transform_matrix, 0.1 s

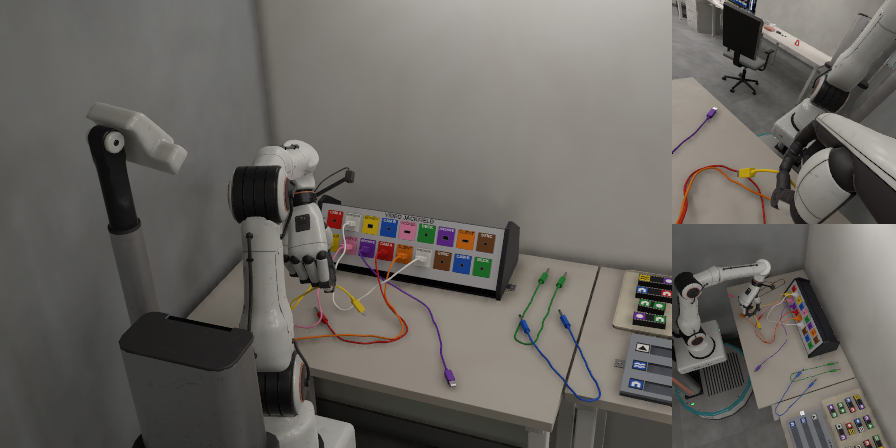R 427 37 136, 6 -20 -98, -96 -29 0, 0, tips 27 59 154, 27 77 157, 9 64 89, -14 62 79, -31 60 72. Base. Camera -968 -630 1178, 79 36 -50, 38 -92 -7
matrix: 0.281 -0.958 0.057 0.427 -0.937 -0.287 -0.199 0.037 0.207 0.002 -0.978 0.136; gripper: 0.000; thumb: 0.027 0.059 0.154; index: 0.027 0.077 0.157; middle: 0.009 0.064 0.089; ring: -0.014 0.062 0.079; little: -0.031 0.060 0.072
base: 0.000 0.000 0.000

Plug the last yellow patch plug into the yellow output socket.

matrix: 0.243 -0.970 0.021 0.404 -0.947 -0.242 -0.211 -0.002 0.210 0.032 -0.977 0.121; thumb: 0.026 0.068 0.150; index: 0.028 0.068 0.151; ring: -0.015 0.062 0.079
